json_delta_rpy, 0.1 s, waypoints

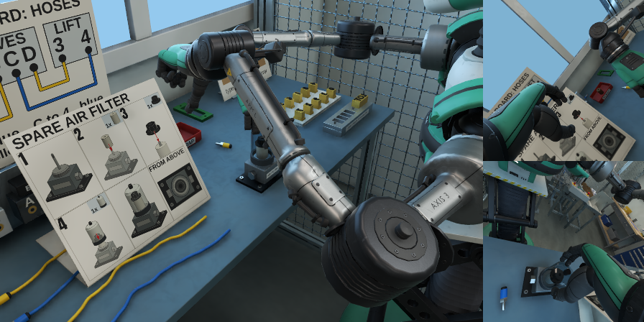R 472 54 122, 2 -1 -100, -76 65 -2, 56, tips 15 11 125, 24 84 126, 6 81 126, -10 40 66, -21 39 59. L 559 234 291, 41 -13 -90, -70 59 -40, 50, tips 15 -14 125, 23 -79 126, 6 -79 125, -10 -40 66, -21 -39 59. Base. Camera 159 839 627, 35 -75 -56, -91 -42 -1

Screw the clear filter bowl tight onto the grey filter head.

{"right": {"position": {"x": -0.8, "y": -0.7, "z": 1.0}, "rotation": {"roll": 0.1, "pitch": -0.2, "yaw": -15.3}, "grip": 0.36, "thumb": {"thumb_x": 0.0, "thumb_y": 6.6, "thumb_z": 0.0}, "index": {"index_x": -0.5, "index_y": -8.1, "index_z": -1.0}, "middle": {"middle_x": 0.0, "middle_y": -7.0, "middle_z": -1.4}, "ring": {"ring_x": 0.0, "ring_y": 0.1, "ring_z": -1.5}, "little": {"little_x": 0.2, "little_y": 0.0, "little_z": 0.1}}, "left": {"position": {"x": -0.3, "y": -0.7, "z": 0.5}, "rotation": {"roll": -0.1, "pitch": 0.1, "yaw": 0.0}, "thumb": {"thumb_x": -0.7, "thumb_y": -0.5, "thumb_z": 0.0}, "index": {"index_x": -0.2, "index_y": 0.9, "index_z": 0.0}, "middle": {"middle_x": 0.0, "middle_y": 0.6, "middle_z": 0.0}, "ring": {"ring_x": -0.1, "ring_y": 0.1, "ring_z": -0.5}, "little": {"little_x": -0.4, "little_y": -0.2, "little_z": -0.5}}, "base": {"forward": -0.2, "left": -0.2, "turn_left": 0.0}}
